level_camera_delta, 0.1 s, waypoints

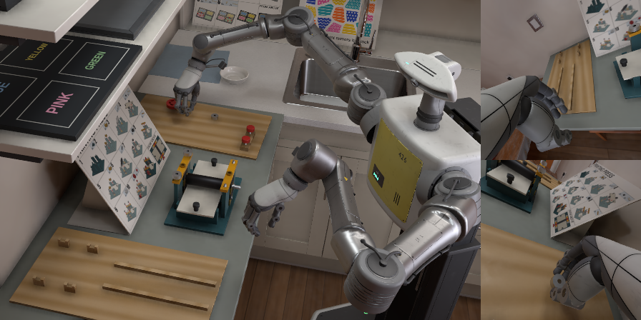R -118 1163 1835, 0 100 0, -58 0 -82, 20, tips 15 31 134, 25 68 135, 6 67 135, -11 46 61. L 119 1052 1136, 0 100 1, 96 0 29, 30, tips 15 -28 134, 25 -74 135, 7 -73 135, -11 -74 131. Base. Camera 1235, 4 60 80, 100 -6 0

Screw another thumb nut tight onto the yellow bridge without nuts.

R507474484500491500484t500510497i499494498m500495498r500500500 L501500499500500500501t500500500i499499500m500501500r500500500 B500500500
